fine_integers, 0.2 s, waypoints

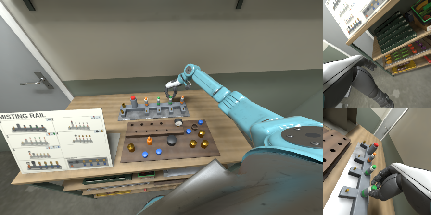R 581 -378 966, 0 1 -100, 77 64 0, 13, tips 14 32 125, 25 58 126, 6 61 126. L 150 400 754, 0 0 -100, -100 0 0, 96, tips 15 12 123, 21 -106 124, 4 -106 125. Base. Head -30 46. Camera 115 -40 1439, 61 -35 -71, -50 -87 0
58059,-37793,96602,-13342,-28362,-115,1290,1443,3152,12514,2473,5822,12614,581,6062,12585,14972,39962,75362,-22213,22215,-1,9600,1517,1199,12309,2120,-10567,12424,411,-10620,12530,0,0,0,-5200,7945

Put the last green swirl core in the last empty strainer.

57886,-37693,98502,-13394,-28439,31,3372,1543,2052,12414,2373,7322,12514,580,7362,12485,14927,39963,75374,-22214,22216,0,9600,1516,1198,12310,2120,-10567,12424,411,-10620,12530,-30,6,-2,-5198,7945
